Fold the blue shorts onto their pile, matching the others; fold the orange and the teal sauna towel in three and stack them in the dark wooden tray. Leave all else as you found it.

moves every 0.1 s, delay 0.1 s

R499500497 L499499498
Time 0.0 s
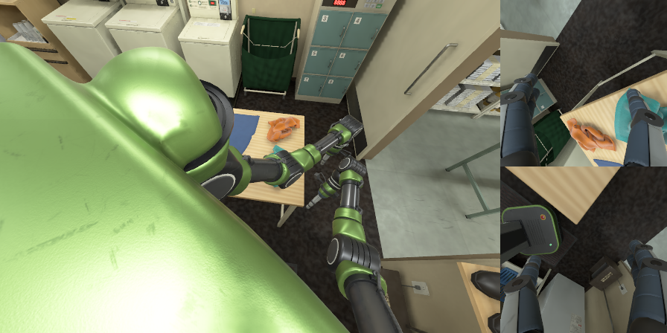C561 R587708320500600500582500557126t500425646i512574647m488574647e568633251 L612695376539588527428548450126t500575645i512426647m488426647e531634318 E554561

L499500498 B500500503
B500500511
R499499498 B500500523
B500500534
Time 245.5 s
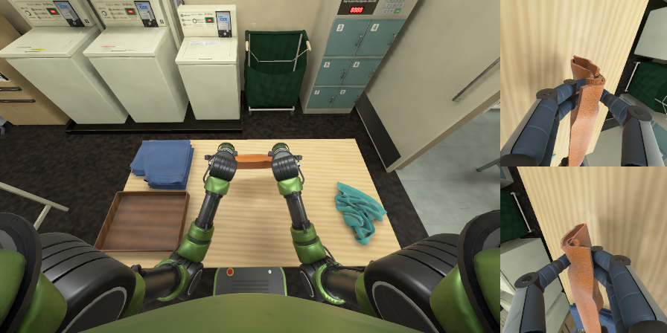C558 R533668363501593538491537408005t500476644i512500644m488498645e558658249 L482667364501593537495463593006t500523644i512499645m488500645e454658253 E500557

B481560500
B480563500
B480565500
B480566500
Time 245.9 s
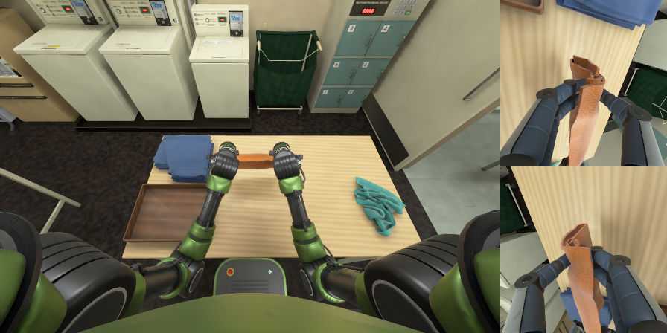C558 R536668365501593537491537408005t500476644i512500644m488498645e562658251 L484667366501593537495463593006t500523644i512499645m488500645e458657256 E500557

B479568500
B478568501
L494498493 B478568501
B478567500
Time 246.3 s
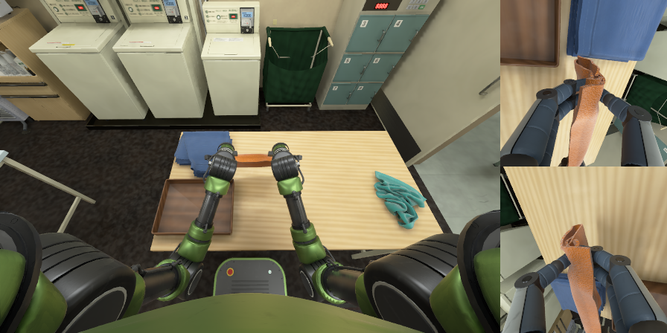C558 R534668363501593538492537408005t500476644i512500644m488498645e559658248 L482667364501593537495463593006t500523644i512499645m488500645e455658252 E500557

B479564500
B481560500
R502501500 B483557500
B483554500
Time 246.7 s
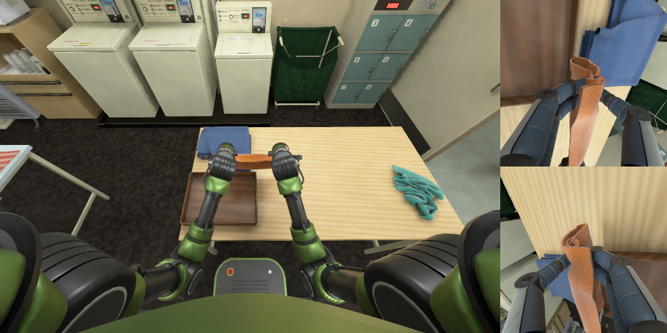C558 R533668364501593538491538408005t500476644i512500644m488498645e556658250 L481667365500593538495463593006t500523644i512499645m488500645e452658254 E500557

B484550501
B486545501
B488540500
B490535499
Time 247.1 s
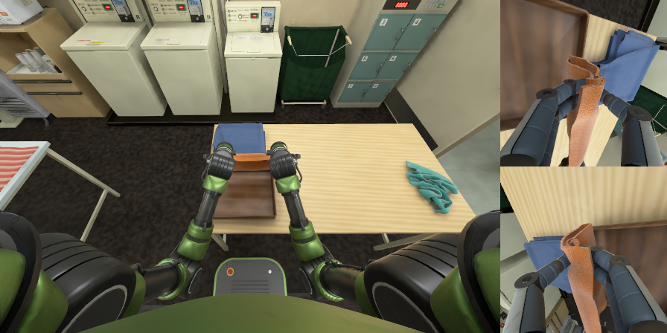C558 R532668365501593537492537408005t500476644i512500644m488498645e556658251 L480668366501593537495463593006t500523644i512499645m488500645e453658254 E500557

B492528500
B493521500
B495514500
B497507500
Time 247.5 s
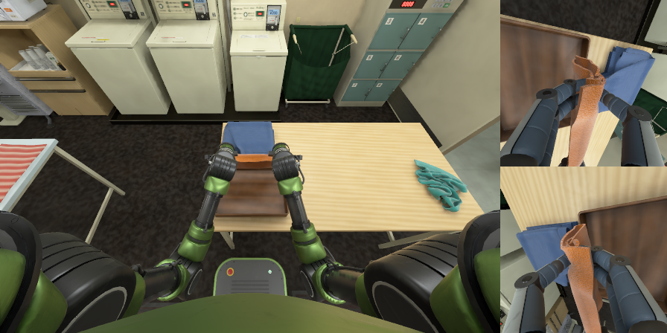C558 R534668363501593537491537408005t500476644i512500644m488498645e557658248 L482667364501593537495463593006t500523644i512499645m488500645e453658252 E500557

hold
hold
hold
hold
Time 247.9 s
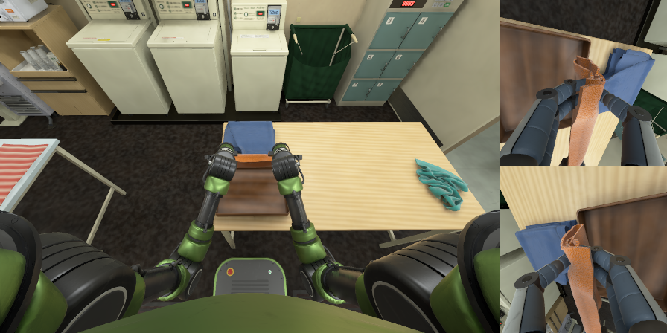C558 R534668363501593537491537408005t500476644i512500644m488498645e555658247 L482668364501593537495463593006t500523644i512499645m488500645e451658251 E500557

hold
hold
hold
hold
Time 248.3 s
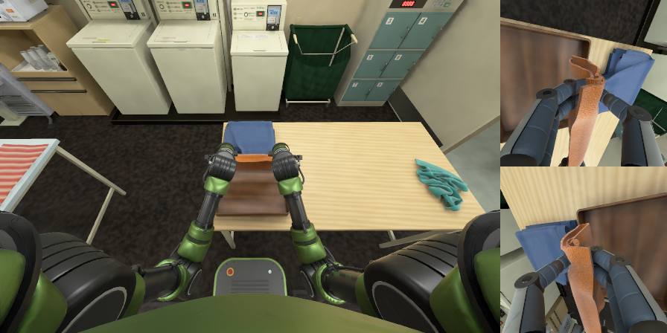C558 R534668363501593538491537408005t500476644i512500644m488498645e555658247 L482667364501593537495463593006t500523644i512499645m488500645e451658251 E500557

L500500499
hold
hold
R500500498
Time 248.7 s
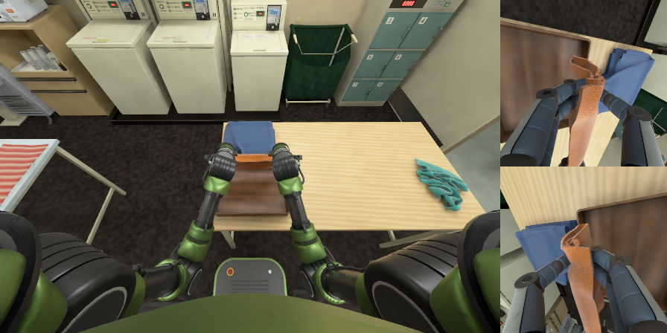C558 R534668363501593537491537408005t500476644i512500644m488498645e555658247 L482667364501593537495463593006t500523644i512499645m488500645e451658251 E500557

hold
R500502500 L500503500
R500505501 L501505502
R501508503 L501509504501500500500
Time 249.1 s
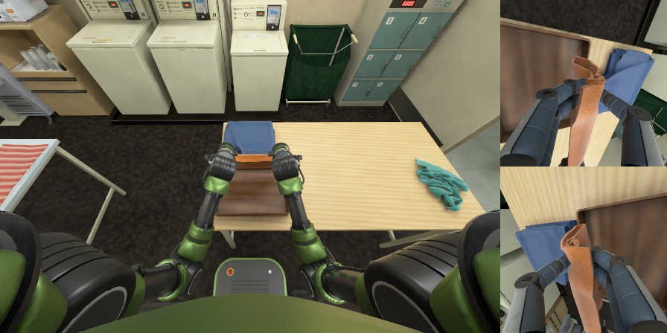C558 R534668363501593537491537408005t500476644i512500644m488498645e555658247 L482668364501593537495463593006t500523644i512499645m488500645e451658251 E500557

R501512504501501500500 L501512506
R501515505 L501516506501500500500
R500518504502501500500 L501518506502500500500
R500520502 L500521503
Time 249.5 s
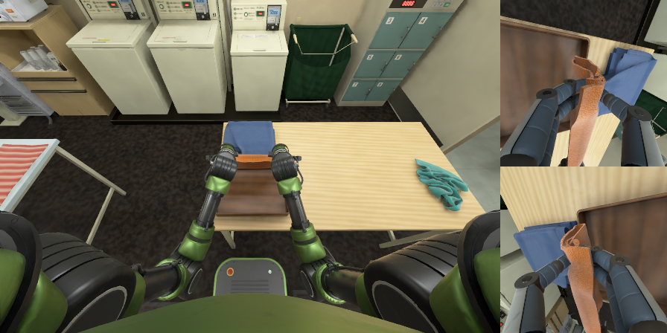C558 R534672365501592538491538408005t500476644i512500644m488498645e555658247 L482672367501593538495462592006t500523644i512499645m488500645e451658252 E500557

R500521500 L500522501
R500522498 L500522498
R500521496 L500521496
R500519492 L500518492
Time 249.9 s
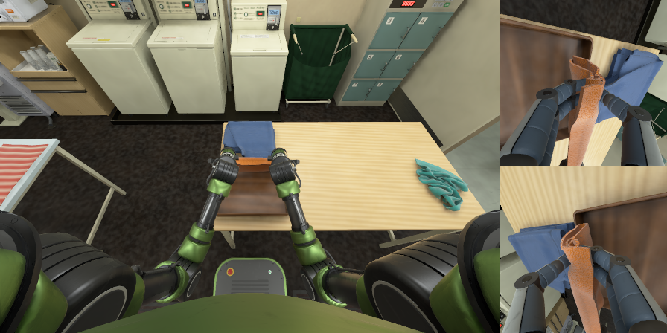C558 R534680366501592539491539408005t500476644i512500644m488498645e556658245 L482680367501592539495461592006t500523644i512499645m488500645e450658250 E500557

R500515487500500500500 L500515487500500500500
R500514482499500500500 L500513482499500500500
R500512480 L500512480
R500513479499500500500 L500513479499500500500
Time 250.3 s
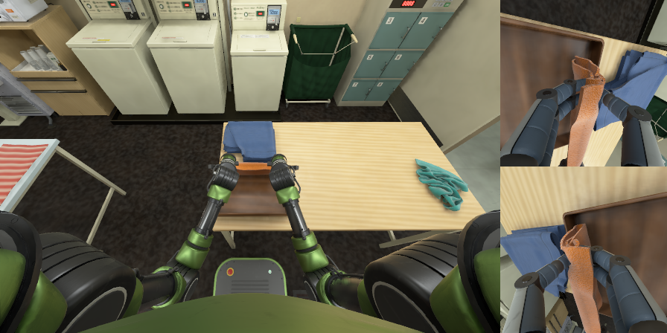C558 R534685361501592538491538408005t500476644i512500644m488498645e557658241 L482685363501592538495462592006t500523644i512499645m488500645e449658246 E500557

R500513480499500500500 L500514480499500500500
R499514481498500500500 L500514481498500500500
R499515482 L500514482
R500516483498500500500 L500515483498500500500
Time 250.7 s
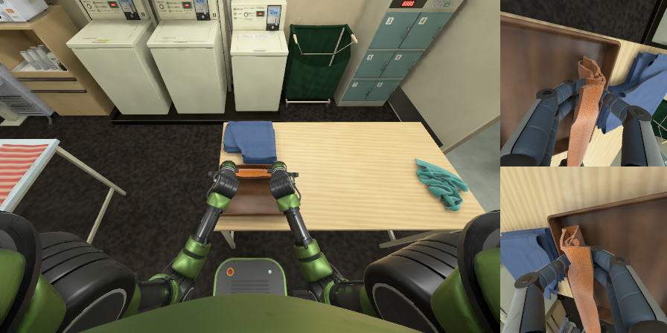C558 R534689355501593537491537407005t500476644i512500644m488498645e559658235 L482689357501593536496464593006t500523644i512499645m488500645e446658241 E500557

R500516484 L500516484
R500516484498500501500 L500517484498500500500
R499517484 L500517484
R499517484498500500500 L500517484498500500500
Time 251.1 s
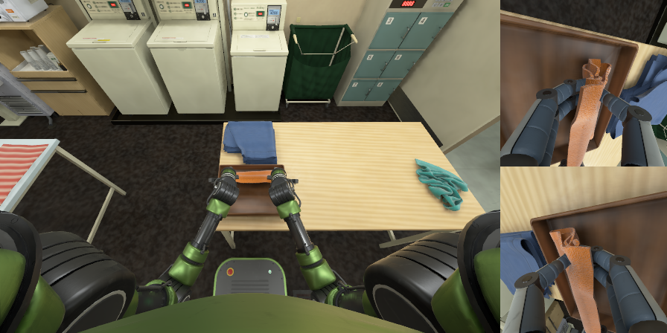C558 R534695350501594534491534407005t500476644i512500644m488498645e561658231 L482695351501594534496466594006t500523644i512499645m488500645e444658236 E500557

R499517484498500500500 L500517484498500500500
R500516484498500500500 L500517484498500500500
R500516484498501500500 L500516484498500500500
R500515485498501500500 L500515485498500500500
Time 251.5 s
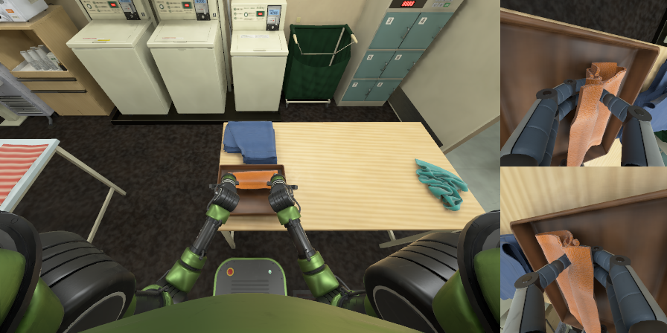C558 R534701344501595532491532406005t500476644i512500644m488498645e563657227 L482701346501595532496468595006t500523644i512499645m488500645e442658233 E500557

R500514487498500500500 L500513487498500500500
R499511489498500500500 L500511489
R499509491 L500508492499499500500
L500505494
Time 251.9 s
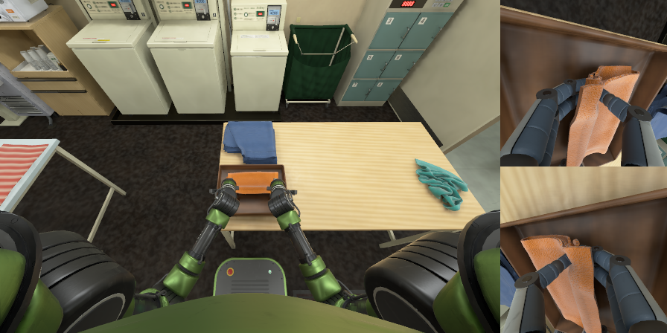C558 R534705340501595530490530405005t500476644i512500644m488498645e564656224 L482705342501595530496470595007t500523644i512499645m488499646e440657230 E500557

hold
R500501498
L501501499
hold
Lt500479492
R500501499499500500500t500513495i500497497m500496496 L500501498499500500500t500486495i500504496m500505496
